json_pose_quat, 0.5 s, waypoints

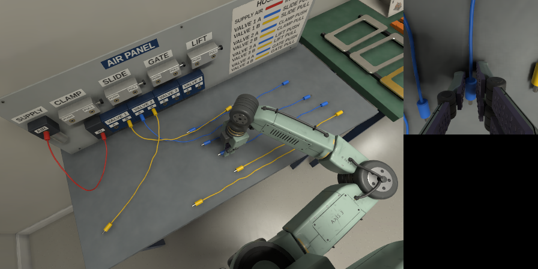R 576 -140 23, 0 17 -98, -100 5 0, 13. Base. Camera 338 38 753, 42 -15 -89, -48 -88 -8
{"arm": {"position": [0.576, -0.140, 0.023], "rotation": [0.062, -0.687, 0.721, 0.062], "gripper": 0.013}, "base": [0.000, 0.000, 0.000]}

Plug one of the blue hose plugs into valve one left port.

{"arm": {"position": [0.644, -0.012, 0.086], "rotation": [0.057, -0.449, 0.891, 0.032], "gripper": 0.000}}
